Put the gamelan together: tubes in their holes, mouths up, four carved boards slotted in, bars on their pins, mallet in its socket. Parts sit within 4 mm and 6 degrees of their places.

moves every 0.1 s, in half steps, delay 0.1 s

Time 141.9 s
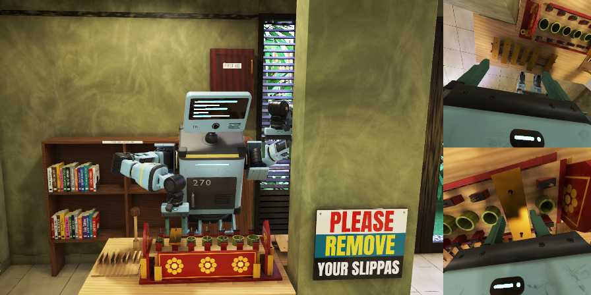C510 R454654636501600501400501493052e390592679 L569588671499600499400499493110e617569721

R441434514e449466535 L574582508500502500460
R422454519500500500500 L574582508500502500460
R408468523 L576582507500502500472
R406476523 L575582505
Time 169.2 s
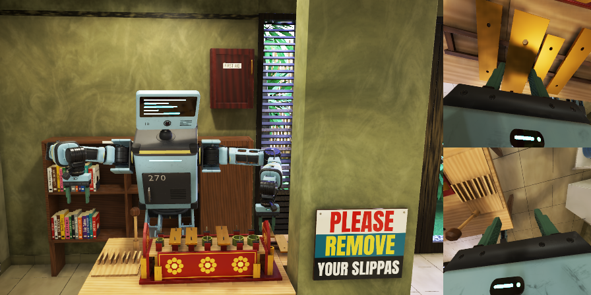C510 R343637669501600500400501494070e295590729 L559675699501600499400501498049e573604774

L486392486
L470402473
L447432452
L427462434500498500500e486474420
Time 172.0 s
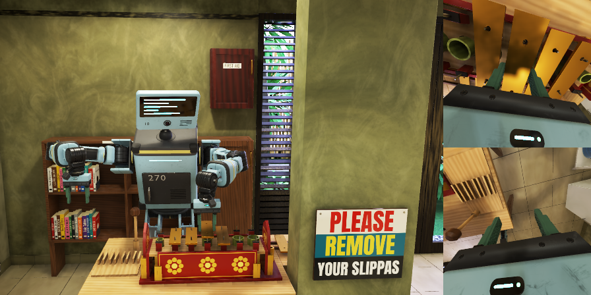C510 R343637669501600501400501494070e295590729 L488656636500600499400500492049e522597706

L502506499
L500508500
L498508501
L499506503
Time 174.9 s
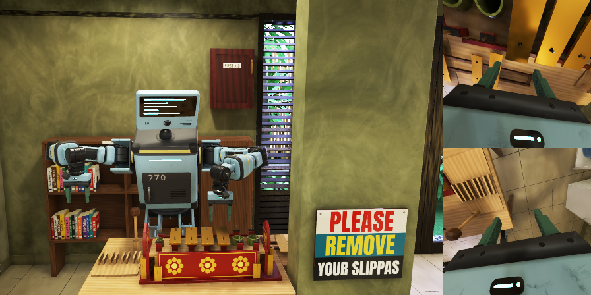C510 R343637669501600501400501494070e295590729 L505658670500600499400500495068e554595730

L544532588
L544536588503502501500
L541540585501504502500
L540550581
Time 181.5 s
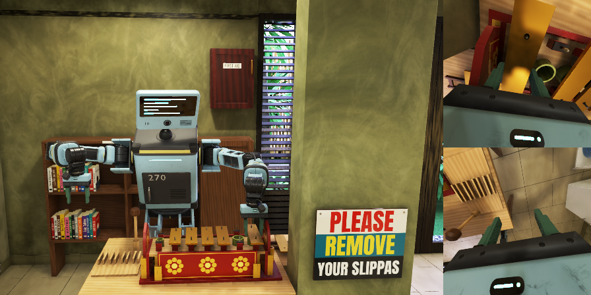C510 R343637669501600501400501494070e295589729 L537662639500600499400500493052e541601717

L498498501
hold
hold
L500496500
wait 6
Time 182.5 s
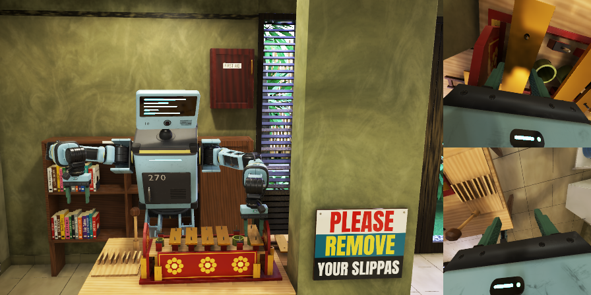C510 R343637669501600500400501494070e295589729 L537662639500600499400500493052e541601717

hold
hold
L500500500500500500510
L500500500500500500505
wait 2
L500494500
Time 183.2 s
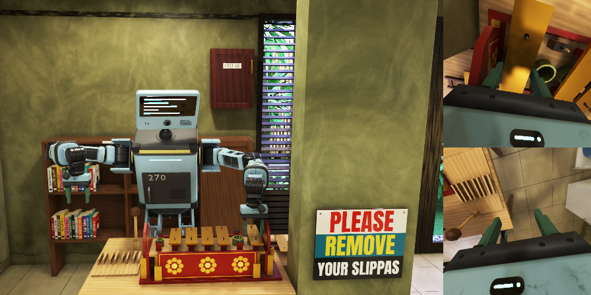C510 R343637669501600500400501494070e295589729 L537662639500600499400500493057e541601717

L500474500
L500448500
L500420500
L501408508
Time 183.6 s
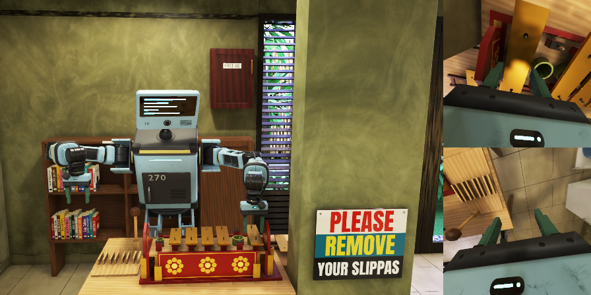C510 R343637669501600501400501494070e295589729 L537652639500600498400500493057e541596717

L501422532
L503454559e553468555
L509500580
L515536590501502502510
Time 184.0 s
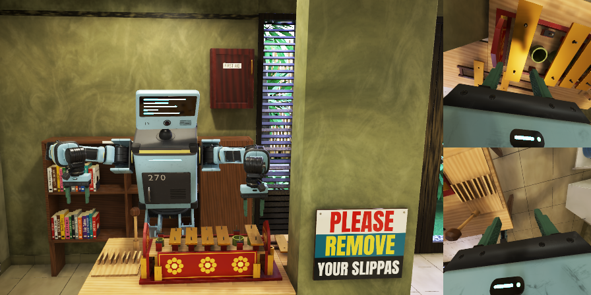C510 R343637669501600500400501494070e295589729 L538641648501600498400500493057e551590727

L520558591
L525560587
L532560584502502499500
L539560579
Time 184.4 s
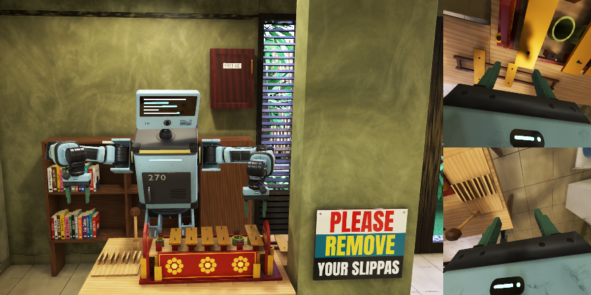C510 R343637669501600501400501494070e295589729 L544654669500600498400500495067e564597744

L546560575501502502500
L551560572501502502500
L558558568
L564558561502502499500
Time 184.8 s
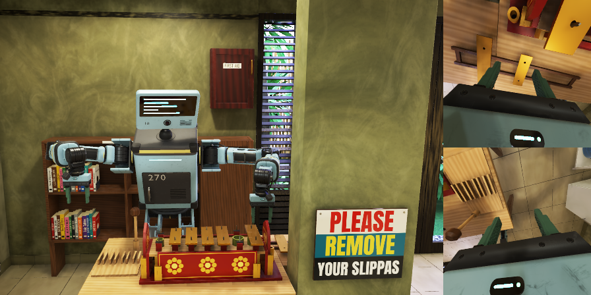C510 R343637669501600500400501494070e295589729 L553666683500600499400500496067e570602760

L570558554
L573558549500502500500
L576560546
L571558539500502500500
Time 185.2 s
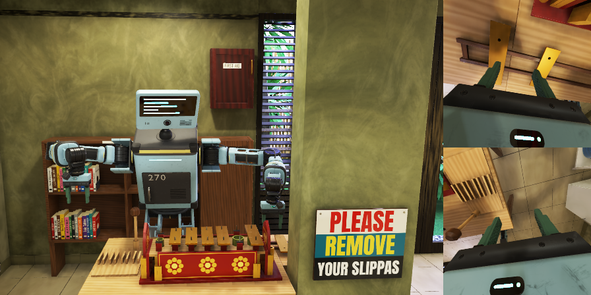C510 R343637669501600500400501494070e295589729 L571680696500600499400500497067e572605771

L553552527
L533540513
L515520505
L504506500
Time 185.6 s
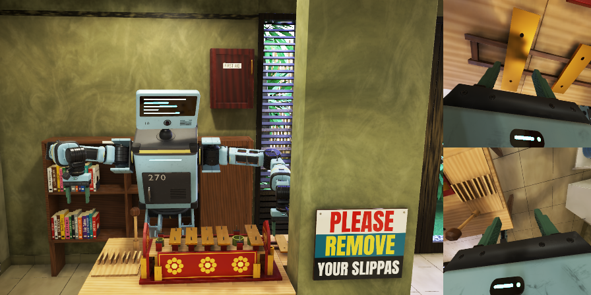C510 R343637669501600500400501494070e295589729 L579688699500600499400500498067e573607772

hold
hold
L498518501
L497538499
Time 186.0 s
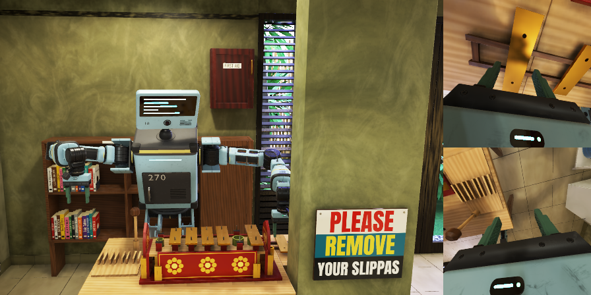C510 R343637669501600500400501494070e295589729 L579690699500600499400500498067e573607771

L499548498e497502482
L500544500
L502524499
hold
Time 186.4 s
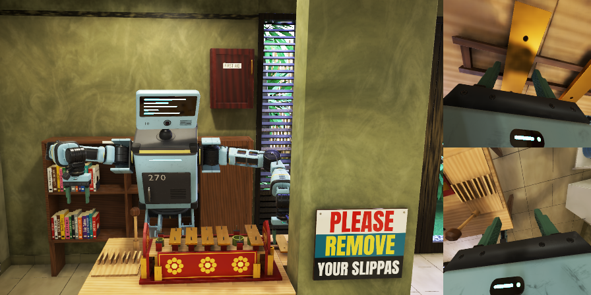C510 R343637669501600500400501494070e295589729 L579699699500600499400500498067e572608768

L500500500
L498500501500500500472
hold
L500500500
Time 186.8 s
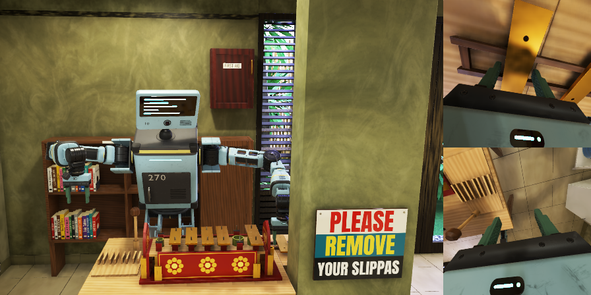C510 R343637669501600500400501494070e295589729 L579699699500600499400500498051e572608768

hold
hold
hold
L500470500
L500436500
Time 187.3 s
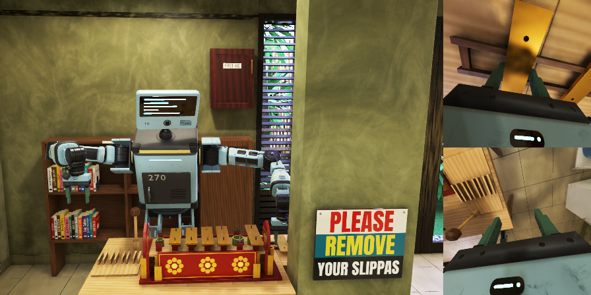C510 R343637669501600501400501494070e295589729 L579697700500600500400500498051e572608769

L500402496
L499382498
L499376498
L497380497
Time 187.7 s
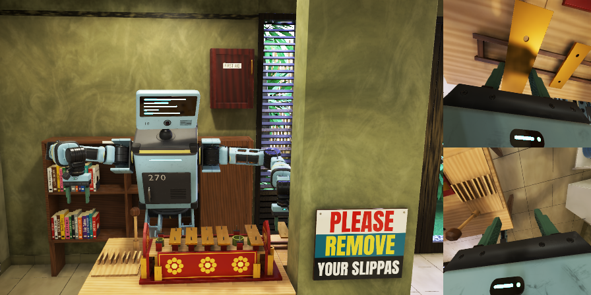C510 R343637669501600500400501494070e295589729 L579674699500600499400500498051e573604775

L492384495
L480390493
L450414481
L417442468
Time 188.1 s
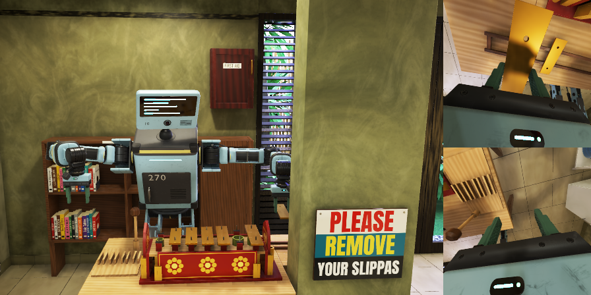C510 R343637669501600500400501494070e295589729 L574653698500600499400500498051e573602775

Re501500502 L401468454500498500500e493482449
L401482448e492480439
L403488443e485478428
L407490437500498500500e480478420
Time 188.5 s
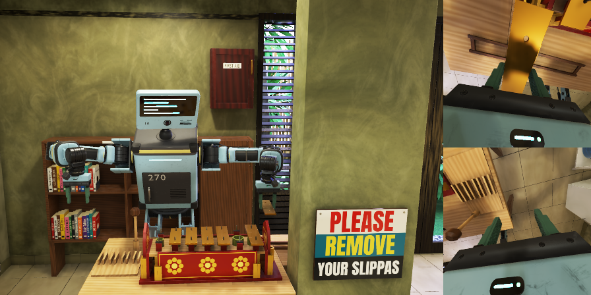C510 R343637669501600501400501494070e295589729 L550649685500600500400500496051e571598762

L414486428
L420488421
L428488414498498501500
L435490409
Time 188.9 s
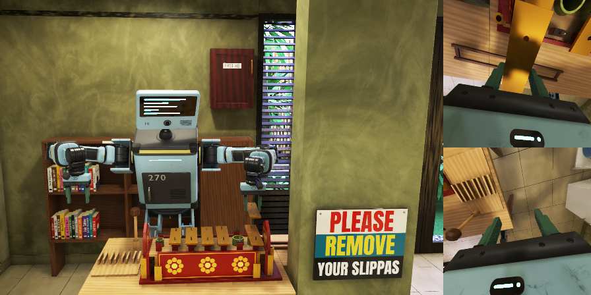C510 R343637669501600500400501494070e295589729 L535647670500600500400500495051e563595743

L444488404500498500500
L450490399e429490410
Re500500500 L459500398e420492415
L467510403497498499500e419506424
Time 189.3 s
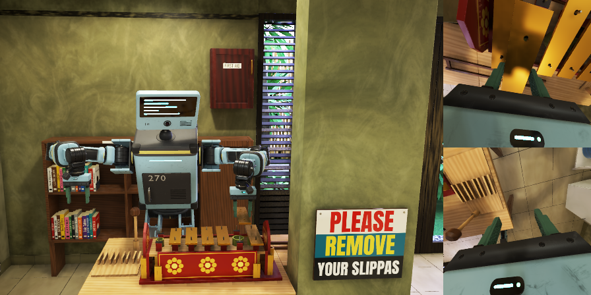C510 R343636669501600500400501494070e295590729 L523647646500600500400500494051e547594722

L479530429e438518445
L492552462e464528467
L501532485e483512485
L503506497
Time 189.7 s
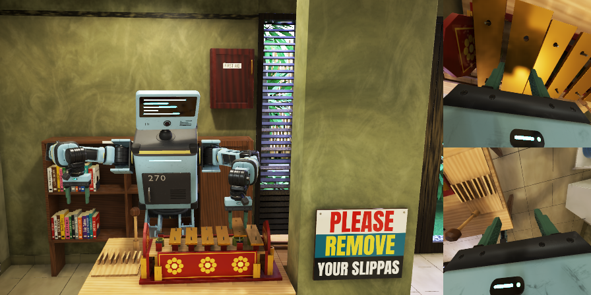C510 R343637669501600500400501494070e295590729 L521655638500600499400500493051e537597714

hold
hold
L500496500
L500498500
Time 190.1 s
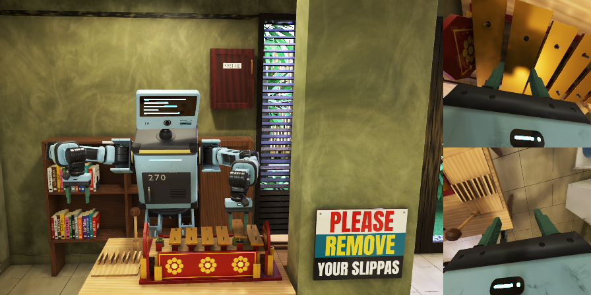C510 R343637669501600501400501494070e295589729 L521655638500600499400500493051e537597714

L501502502
L501504502
L501504502
L500506500
